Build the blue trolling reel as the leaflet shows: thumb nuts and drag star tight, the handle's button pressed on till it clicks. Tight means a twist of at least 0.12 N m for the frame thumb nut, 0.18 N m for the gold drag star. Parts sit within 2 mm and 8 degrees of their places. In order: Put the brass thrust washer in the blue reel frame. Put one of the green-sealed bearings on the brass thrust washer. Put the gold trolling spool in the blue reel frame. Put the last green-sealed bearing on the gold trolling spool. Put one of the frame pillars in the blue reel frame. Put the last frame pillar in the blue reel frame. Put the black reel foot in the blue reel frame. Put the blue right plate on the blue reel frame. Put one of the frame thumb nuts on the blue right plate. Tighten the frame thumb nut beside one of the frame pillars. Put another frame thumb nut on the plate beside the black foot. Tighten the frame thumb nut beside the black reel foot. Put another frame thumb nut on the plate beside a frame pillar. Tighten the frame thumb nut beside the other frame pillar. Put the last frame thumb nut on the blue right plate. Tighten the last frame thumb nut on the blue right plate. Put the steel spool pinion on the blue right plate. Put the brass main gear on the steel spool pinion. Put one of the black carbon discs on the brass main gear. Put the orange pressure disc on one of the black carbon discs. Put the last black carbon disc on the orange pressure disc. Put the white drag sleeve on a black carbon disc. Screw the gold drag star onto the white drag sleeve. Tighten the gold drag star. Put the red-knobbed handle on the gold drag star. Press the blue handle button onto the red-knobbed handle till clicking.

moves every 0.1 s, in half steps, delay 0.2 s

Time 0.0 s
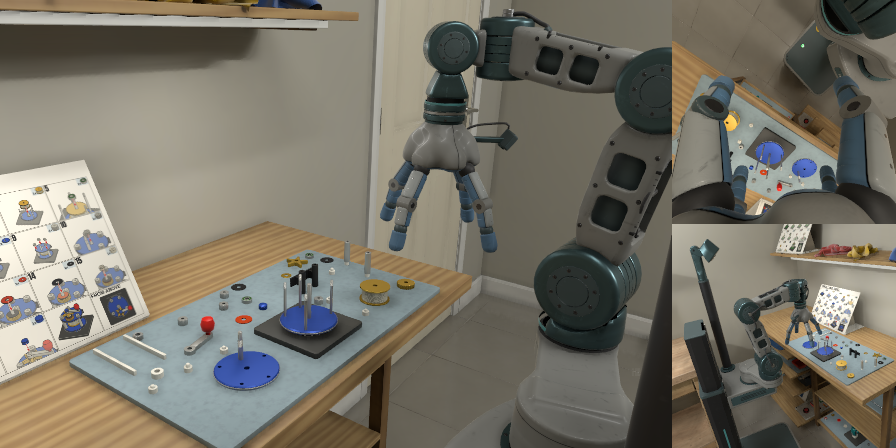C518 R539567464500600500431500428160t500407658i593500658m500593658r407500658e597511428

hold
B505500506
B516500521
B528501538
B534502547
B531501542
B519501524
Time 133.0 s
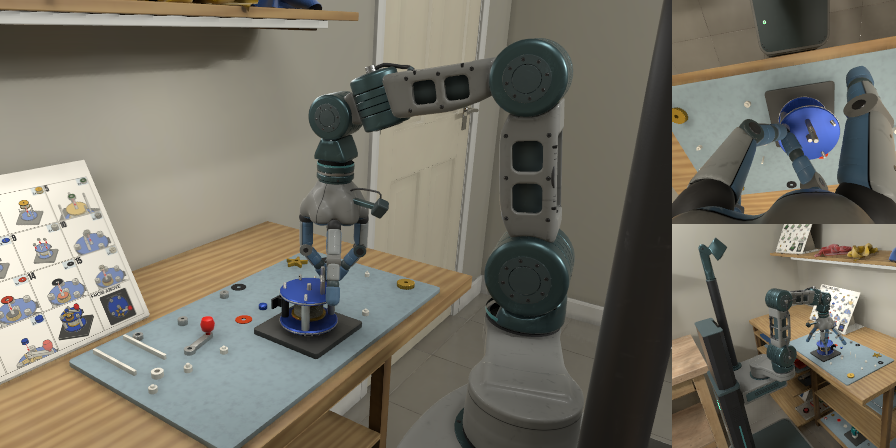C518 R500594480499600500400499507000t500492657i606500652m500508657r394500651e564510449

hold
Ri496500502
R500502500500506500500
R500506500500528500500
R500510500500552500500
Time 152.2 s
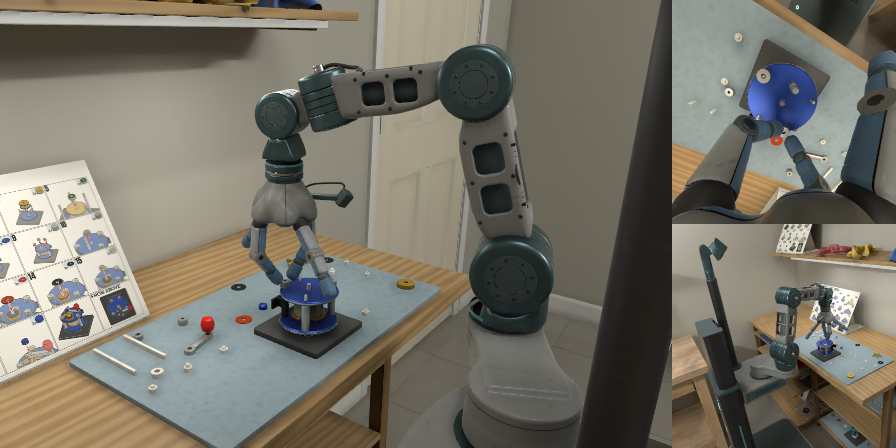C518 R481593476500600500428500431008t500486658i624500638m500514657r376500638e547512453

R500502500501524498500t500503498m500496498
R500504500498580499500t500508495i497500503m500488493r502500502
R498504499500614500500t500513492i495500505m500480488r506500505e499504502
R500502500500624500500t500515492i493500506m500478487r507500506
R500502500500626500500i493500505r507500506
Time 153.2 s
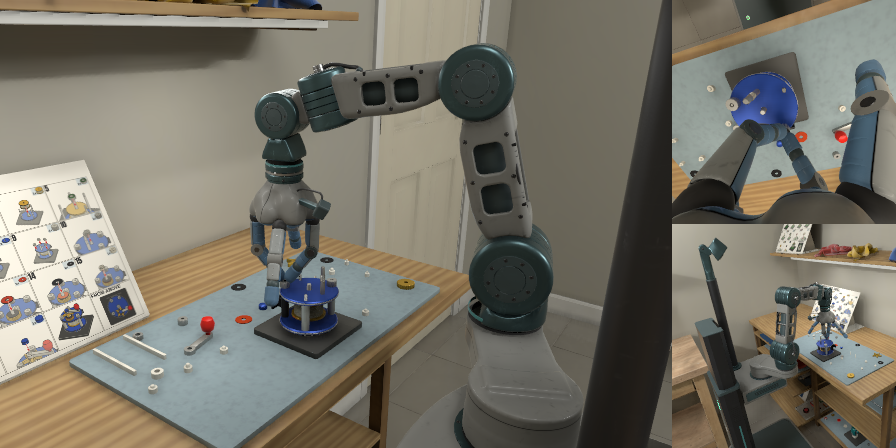C518 R481593476500600501402500520000t500492658i614500646m500508658r386500647e547512453

R500504500500624500500i493500504r506500504e500504503
R500504500500624500500i493500504r503500502
R500504500499624502500
R500504500499626502500i495500502
R500504500500624500500
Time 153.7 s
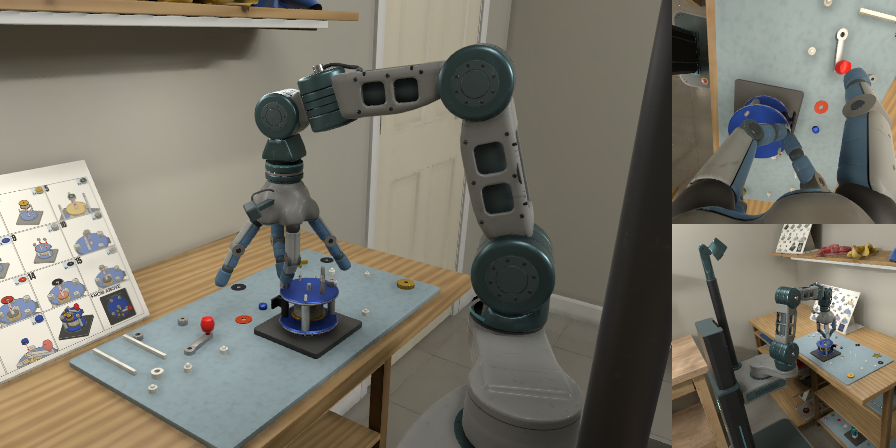C518 R481593476500600501475499597000t500492657i604500653m500508658r395500653e547512453

R500504500500624500500
R500504500500624500500i498500501r499500499
R500504500500624500500
R500504500500594500500t500513492i501500500m500480487r497500498
R500504500500542500500t500506496i512500494m500490493r491500494
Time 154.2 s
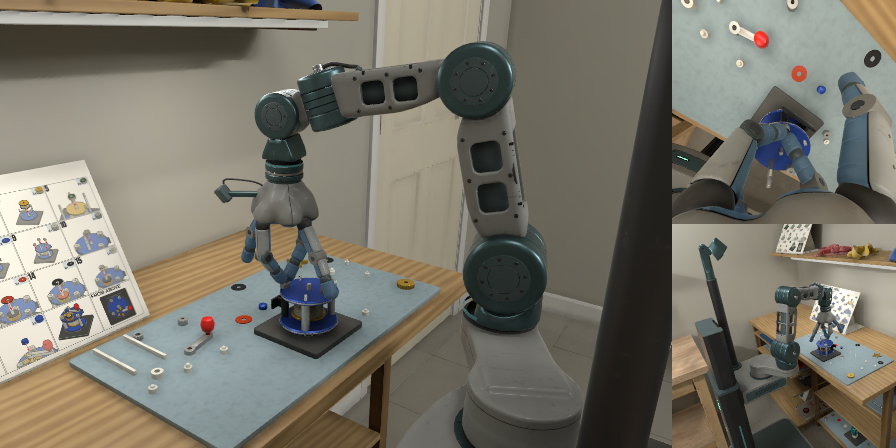C518 R481593476500600500576500564000t500492658i598500655m500508658r395500653e547511453

R500502500500506500500t500497499i515500491m500502498r484500488
Rt500494500i518500488m500506500r485500488
R500502500t500493501i514500490m500506501
Rt500495501i512500491r494500495
Rt500499500i508500493
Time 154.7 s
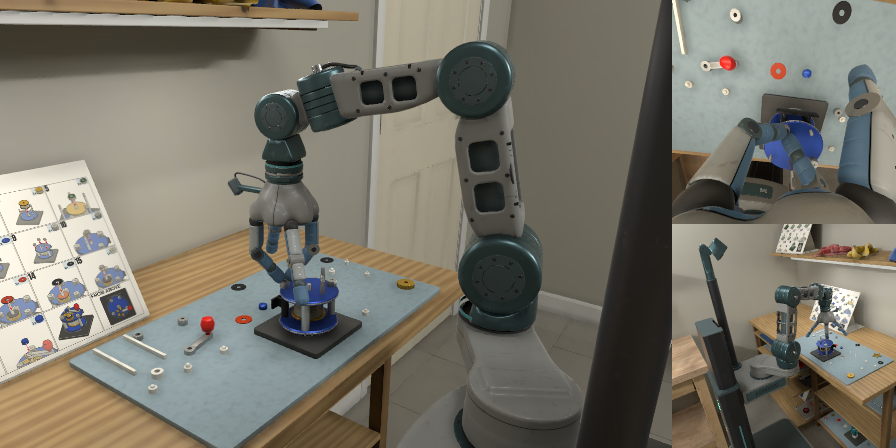C518 R481593476500600500595500530003t500489657i614500646m500511656r380500642e547511453

R500500500500492500500m500501500
R500498500500450500500
R500498500500404500500
R500498500500382500500
R500500500500378500500
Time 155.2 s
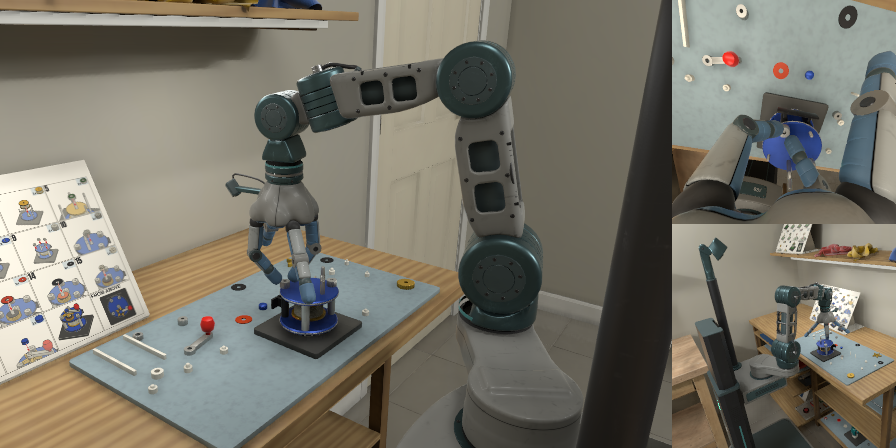C518 R481593476500600500590500543009t500486657i623500639m500514657r376500638e547511453

R500500500500378500500e502508504
R500500500500378500500
R502500501500378500500
R500500500500376500500
R500500500501376498500
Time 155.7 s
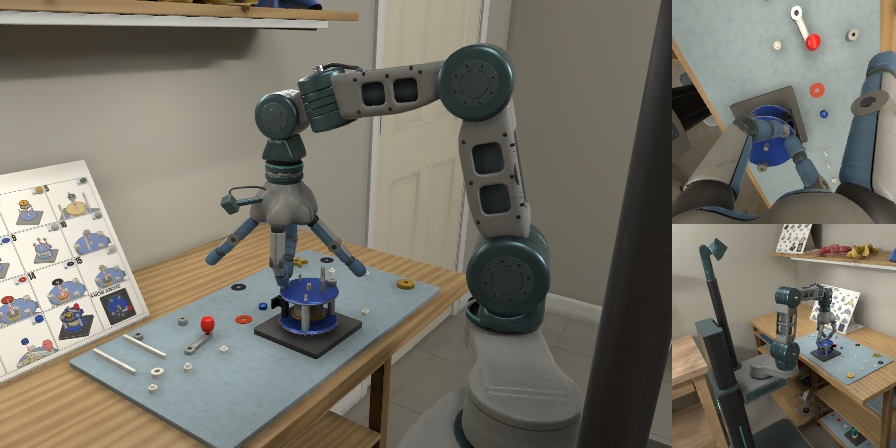C518 R481593476500600500502500600009t500486657i624500638m500514657r376500638e547512453

R500500500501378498500
R498500499500378500500
R500500500500378500500
R502500501500378500500
R500500500501378498500
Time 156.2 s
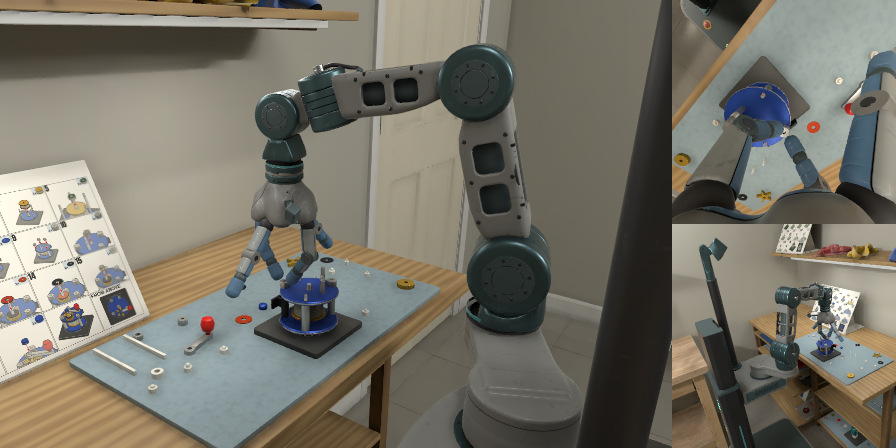C518 R481593476500600500406500535009t500486657i624500638m500514657r376500638e548512453

R498500499501378498500
R498500499501378498500t500504500m500495500
R500500500500378500500
R500502500500386500500t500505500m500495500
R500502500500432500500t500505500m500495500
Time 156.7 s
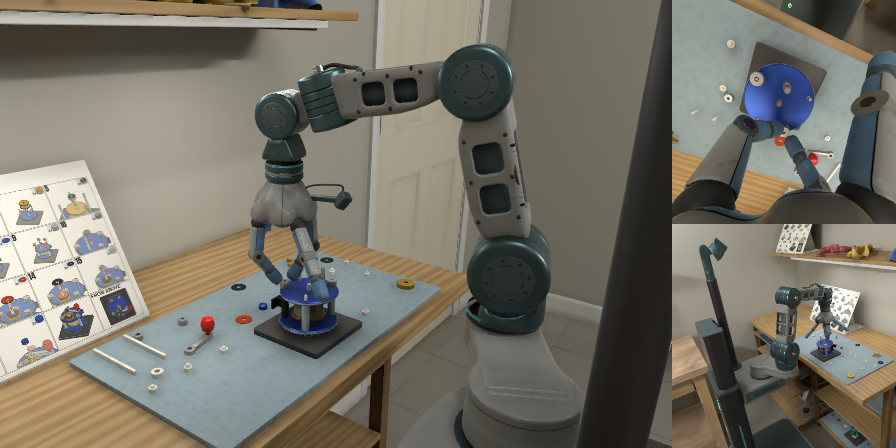C518 R481593476500600500420500440008t500487657i624500638m500514657r376500638e547512453

R500502500500490500500t500505500m500495500
R500502500500554500500t500505498i499500501m500492496r501500501e503506502
R500504500500600500500t500510494i496500503m500484490r504500504
R501504498500622500500t500513491i493500506m500479486r507500506
R501504498500626500500r507500506
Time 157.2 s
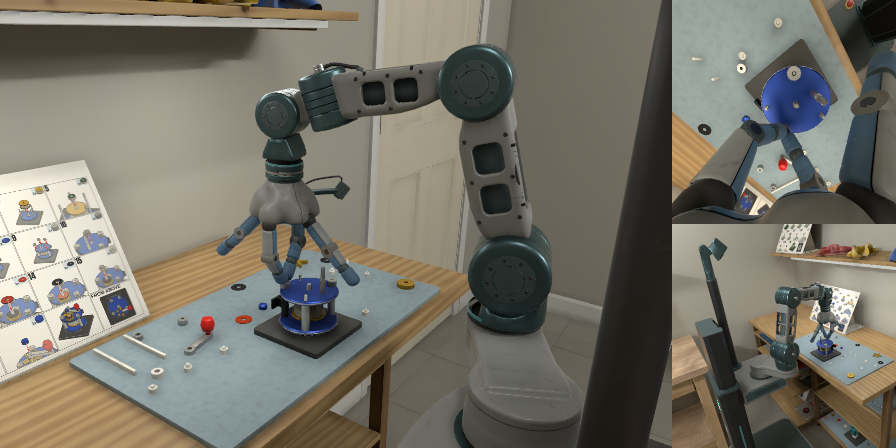C518 R481593476500600500448500415000t500492658i624500638m500508658r376500638e548513453

R501502498500626500500i493500505r507500506
R501502498498624499500i493500505r507500505
R501502498498624499500i493500505r507500505
R501502498500622500500i493500505r507500505
R500502497500622500500i493500505r507500505
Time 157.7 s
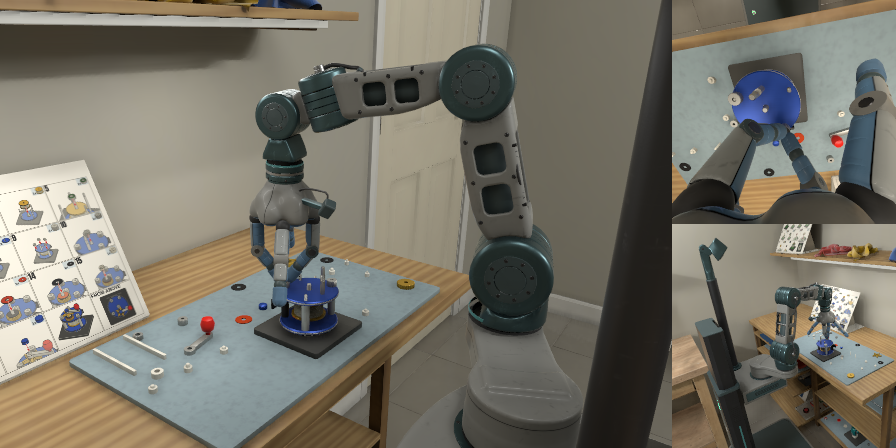C518 R481593476500600501400500509000t500492657i614500646m500508657r385500646e547512453

R498502499499624502500i493500504r507500504
R498502499499624502500i493500504r503500502e502504504
R498502499500622500500
R498502499500622500500i495500503r502500501
R498504499499622502500i496500502r501500501
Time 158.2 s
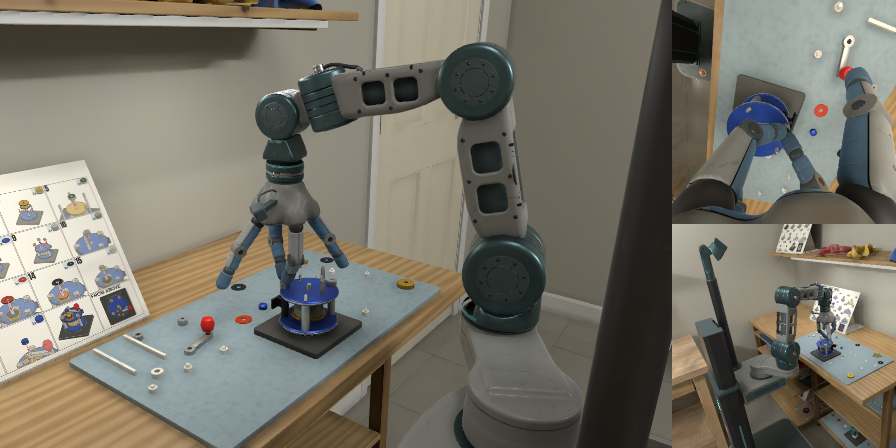C518 R481593476500600501466499594000t500492657i604500652m500508657r395500652e547512453

R498504499499622502500
R497504500499622502500
R497504500500624500500i498500501r497500498
R499502502502614501500r496500497
R499502502500568500500t500509494i505500497m500485490r494500496
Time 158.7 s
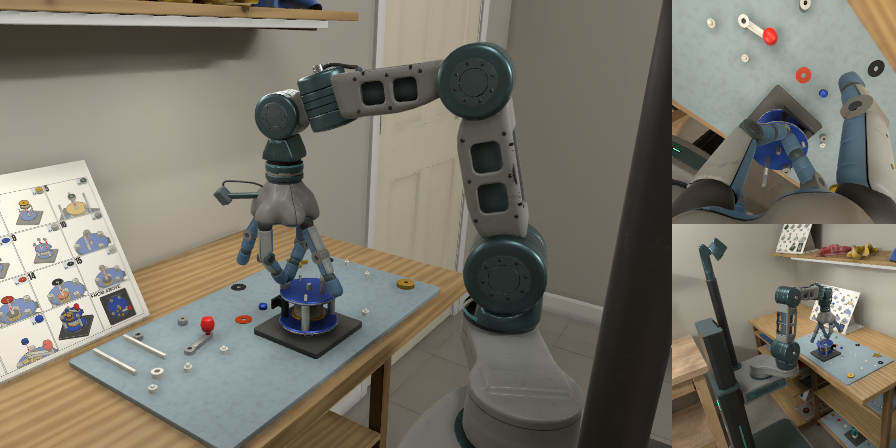C518 R481593476500600500569500572000t500492657i599500655m500508657r395500653e547512453

R499502502499518502500t500501498i515500491m500497496r488500491
Rt500495500i524500484m500505500
R499500502502496501500t500494501m500506501
Ri513500490m500506501r494500495
R500500500500498500500i506500495m500504501r495500495
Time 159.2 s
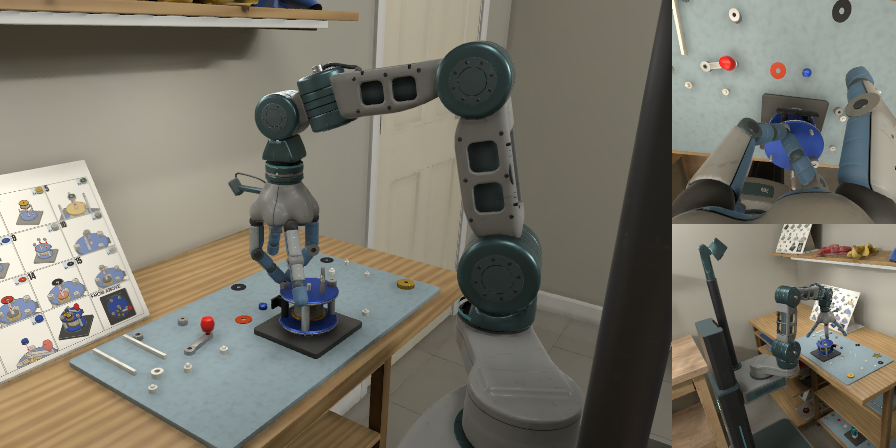C518 R481594476500600500596500529000t500491656i610500649m500509656r385500646e547511453

Rr495500495
R500500500
R500500500500472500500
R500498500500426500500
R500498500500392500500
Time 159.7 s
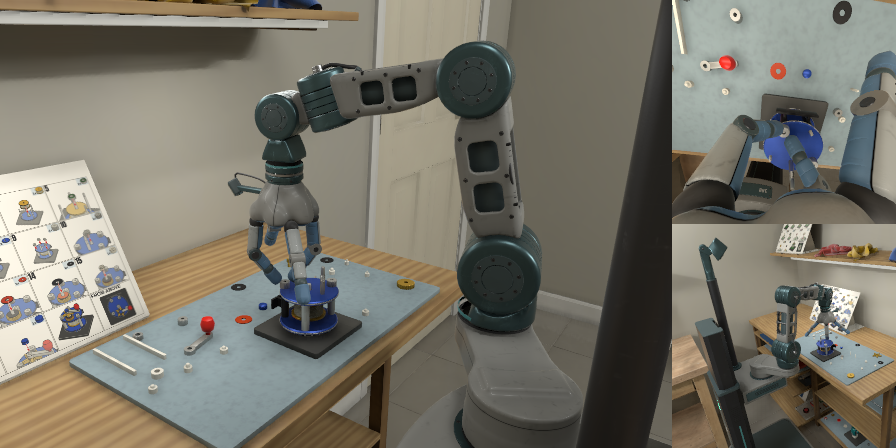C518 R481594476500600500595500530009t500486658i623500639m500514657r377500639e547511453

R500500500500378500500r499500500
R500500500500376500500
R500500500500378500500e504506505
R500500500500378500500
R501500498500378500500
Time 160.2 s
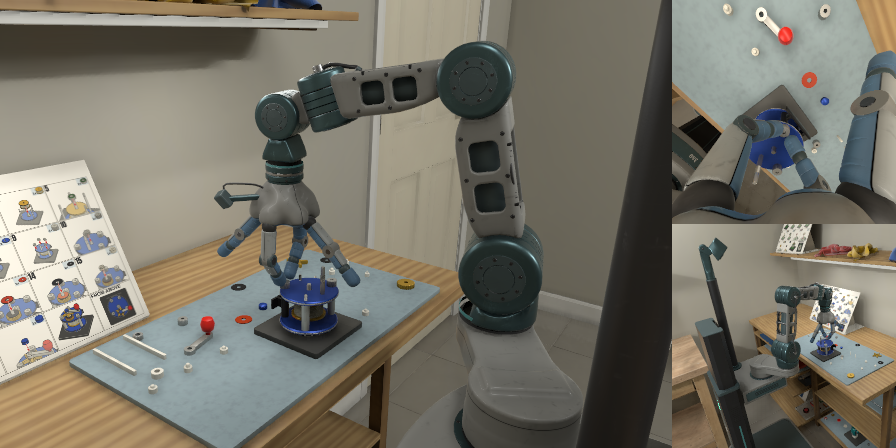C518 R481593476500600500524500597010t500486658i624500639m500514657r376500638e547512453

R498500499500378500500
R500500500501378498500
R502500501500378500500
R500500500500376500500
R500500500500378500500
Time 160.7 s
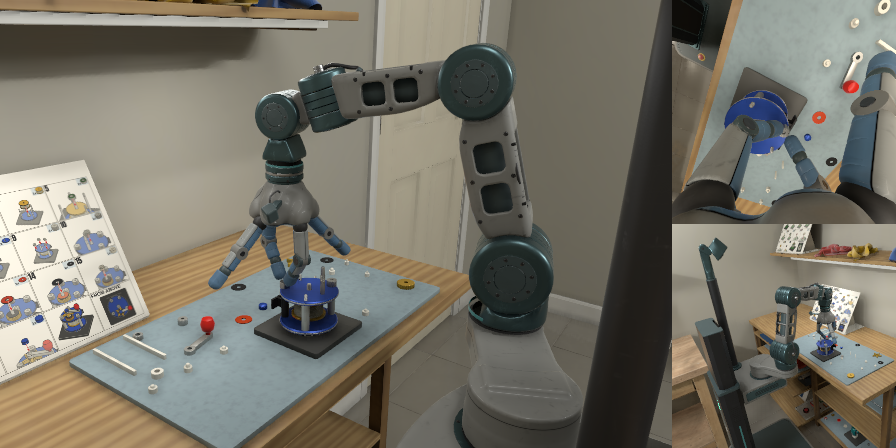C518 R481593476500600500431500572010t500486658i624500639m500514657r376500638e547512453

R500500500501378498500
R500500500501378498500
R498500499500378500500
R500500500500378500500t500505500m500495500
R500502500500378500500e500508503
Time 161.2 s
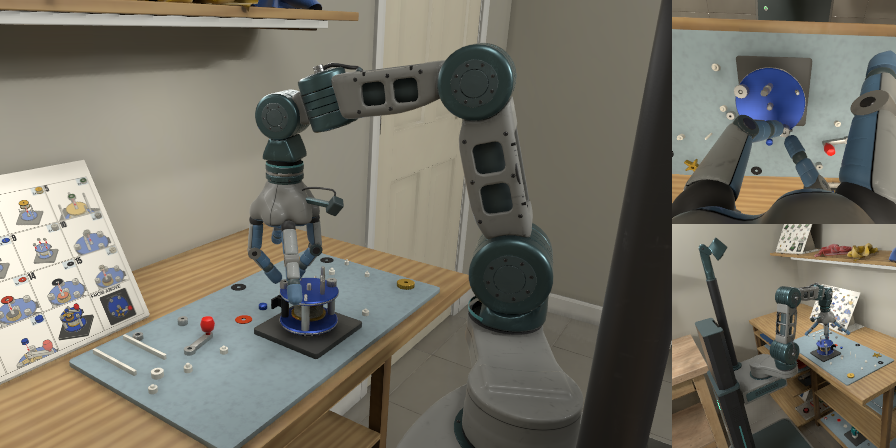C518 R481593476500600500405500469010t500486658i624500639m500514657r376500638e547512453

R500502500500406500500t500506500m500495500
R500502500502460501500t500506500m500495500
R498502499502524501500t500504498m500495498
R498504499500580500500t500509495i498500502m500486493r503500503
R500504500500612500500t500514491i494500505m500479487r506500506
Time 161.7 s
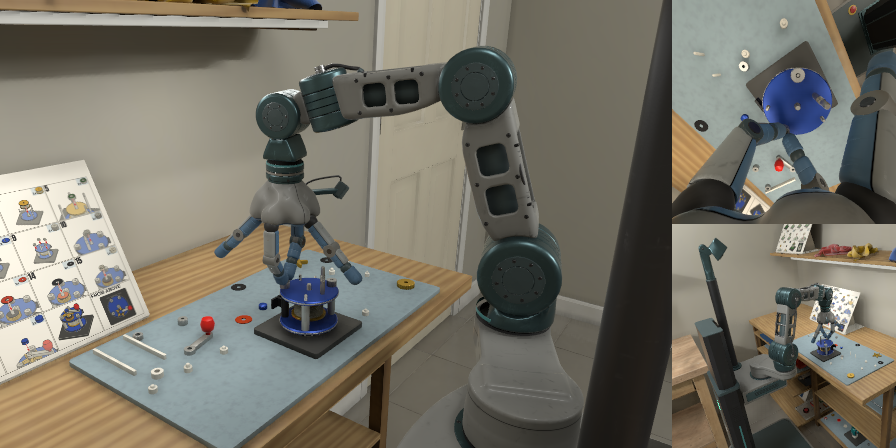C518 R481593476500600500461500408000t500491658i624500639m500510658r376500638e548513454

R500504500500624500500t500516491i493500506m500478486r507500506
R500504500500626500500i493500506r508500506
R500504500498626499500i493500505r507500506
R500504500498626499500i493500505r507500505
R500504500500626500500i493500505r507500505
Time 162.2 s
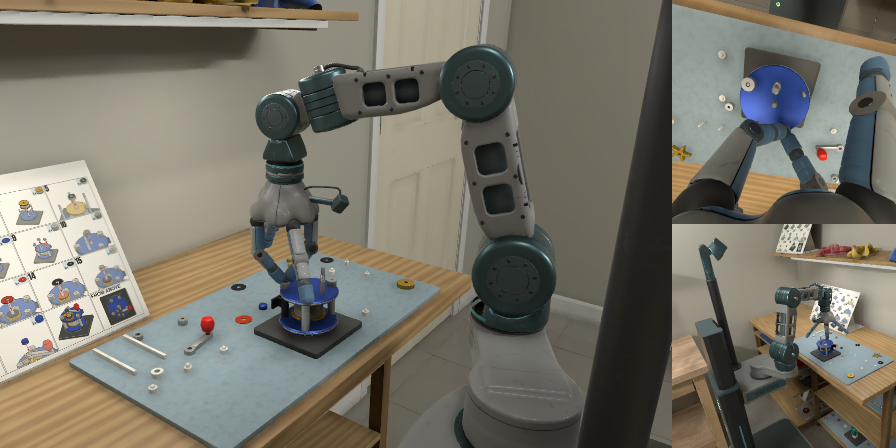C518 R481593476500600501403500475000t500492658i617500644m500508658r383500644e548512453

R500504500500626500500i493500505r507500504
R500504500499626502500i493500505r507500504e503504502
R498504499499624502500i495500503r506500504
R498504499500624500500i499500501r507500504
R498504499500626500500t500515491i503500498
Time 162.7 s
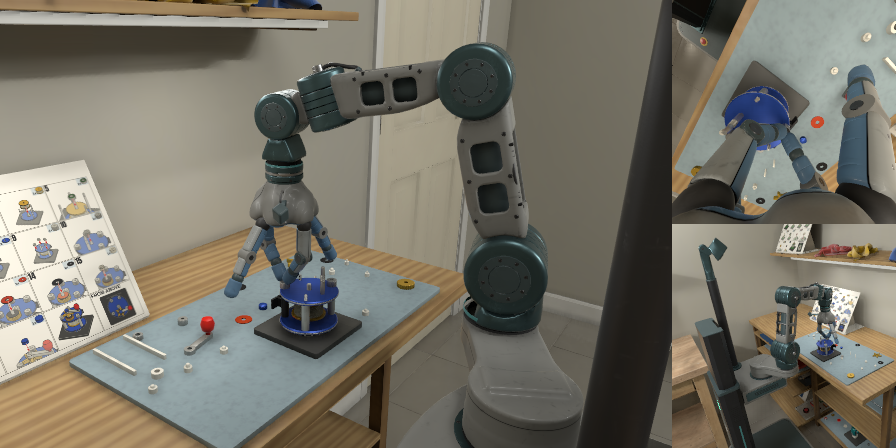C518 R481593476500600500436500577000t500492658i608500651m500508658r393500651e547512453

R500504500500626500500r502500501
R500504500500626500500r502500501
R500504500500626500500
R500504500502624501500
R500504500502624501500e503502502
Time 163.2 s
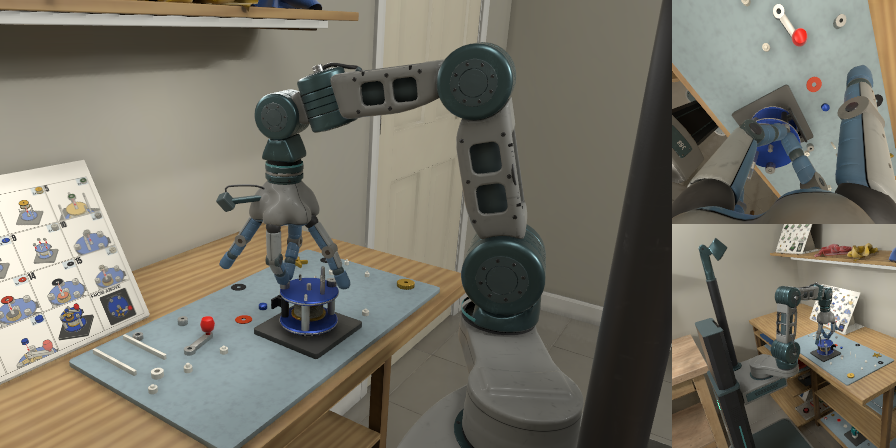C518 R481593476500600500541500591000t500492658i608500651m500508658r399500654e547512453

R499504502500596500500t500513492i502500499m500480487r499500499
R500504500499544502500t500506496i506500496m500490494r489500493
R500502500500506500500t500497499i509500493m500502498r485500491
Rt500494500m500506500r482500488
Rt500493500i506500495r485500489
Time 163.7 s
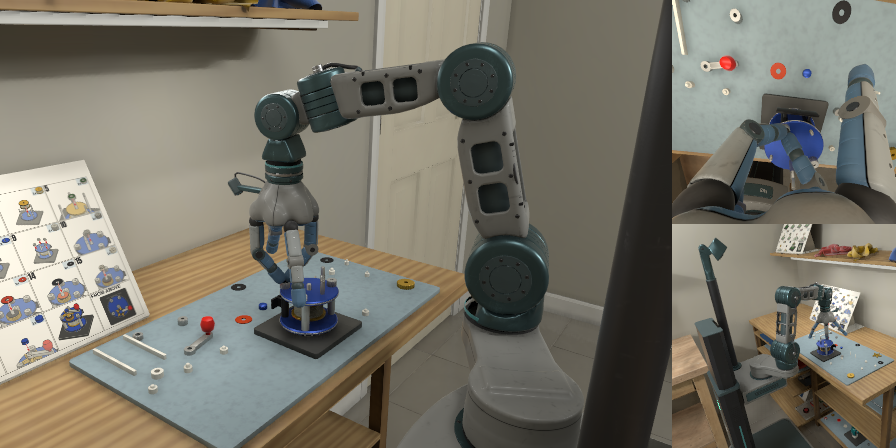C518 R481593476500600500596500529000t500492657i611500649m500508657r395500652e547512453

Rt500496501i506500495
Ri505500495r494500494
R500500500500492500500i505500495
R500500500500450500500
R500500500500406500500i503500498
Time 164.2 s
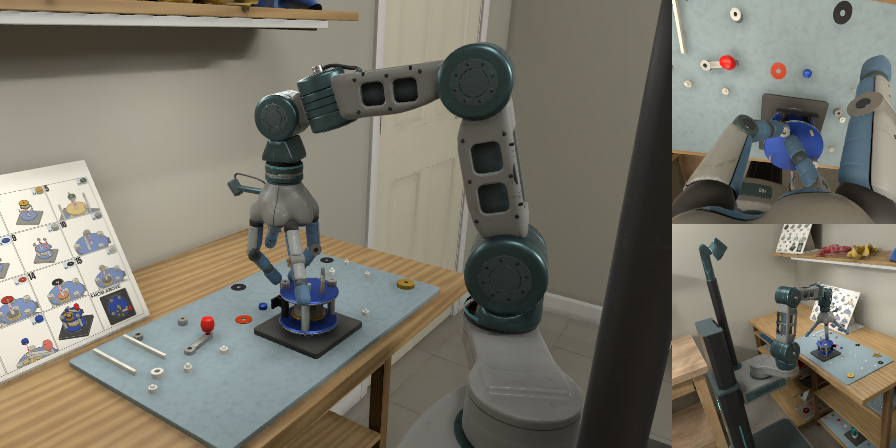C518 R481594476500600500595500530009t500486657i620500642m500514657r378500640e547512453

R500500500500382500500
R499500502500378500500
R499500502500378500500
R500500500500378500500
R500500500500378500500
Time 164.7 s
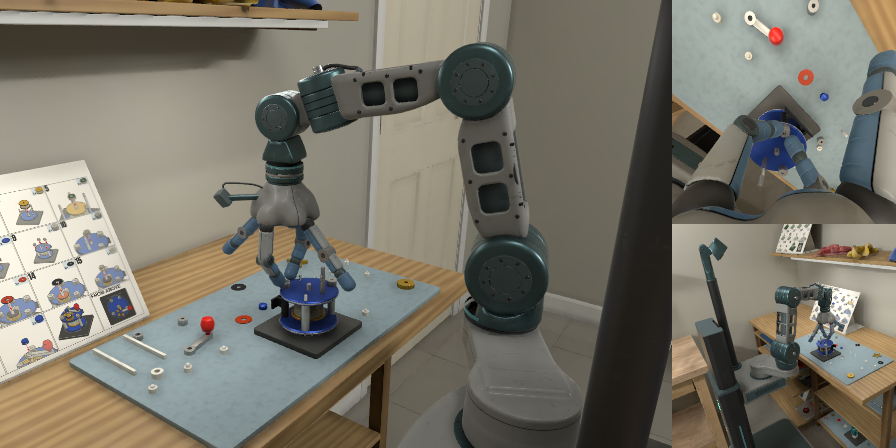C518 R481594476500600500545500589009t500486658i624500638m500514658r376500638e547512453

R500500500501376498500
R500500500501376498500
R500500500500378500500
R500500500500378500500
R500500500501378498500
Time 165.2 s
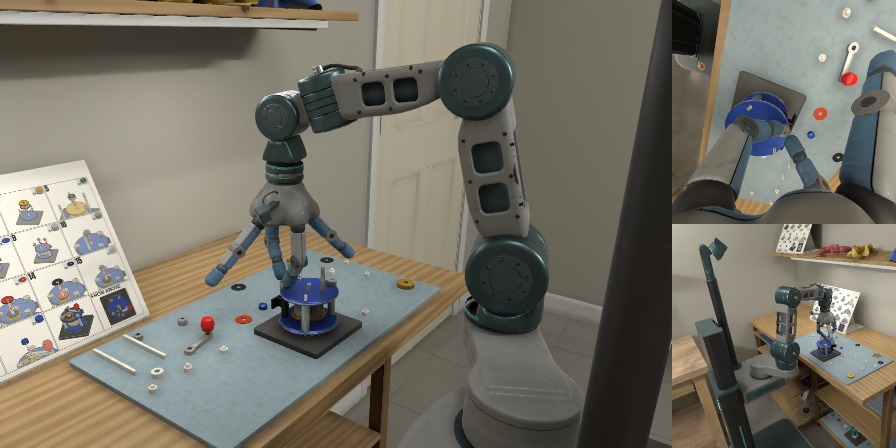C518 R481594476500600500430500572009t500486658i624500638m500514658r376500638e547512453

R498500499501378498500e500508503
R500500500501378498500
R503500500500378500500
R498500499500378500500t500505500m500495500
R500500500500378500500
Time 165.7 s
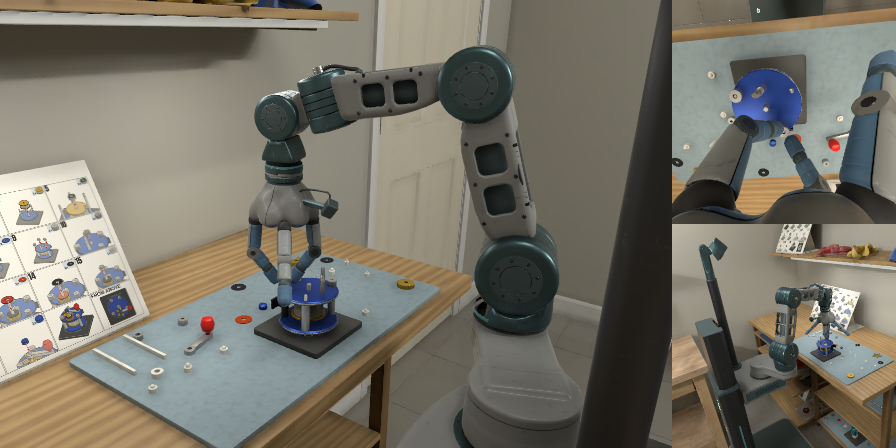C518 R481594476500600500402500480009t500486658i624500638m500514658r376500638e547513453

R502502501501386498500t500505500m500495500
R500502500501432498500t500506500m500494500
R498504499500492500500t500504498m500495497
R500504500500554500500t500509495i497500503m500486493r503500502
R500504500500600500500t500515491i493500506m500479487r506500505
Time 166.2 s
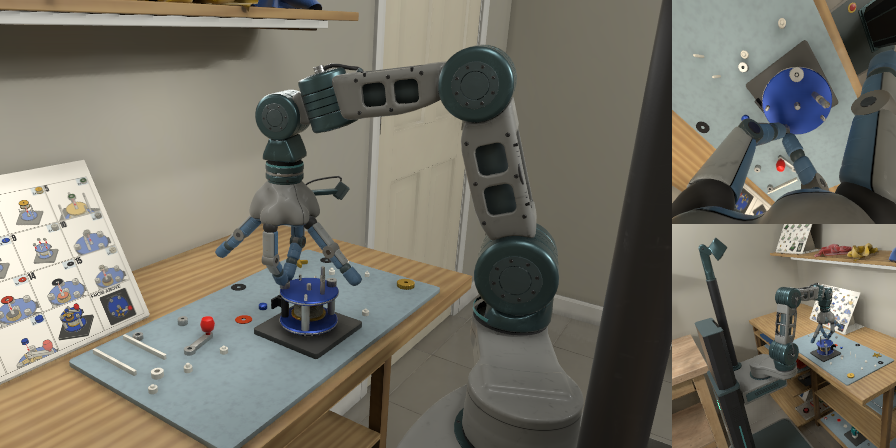C518 R481593476500600500461500408000t500491658i624500638m500510658r376500638e547513453

R500504500500622500500i493500506m500477486r507500506
R500504500500626500500t500516491i493500506r507500505
R500504500500626500500i493500505r507500505
R500504500500626500500i493500505r507500505e500506503
R500504500499626502500i493500505r507500505
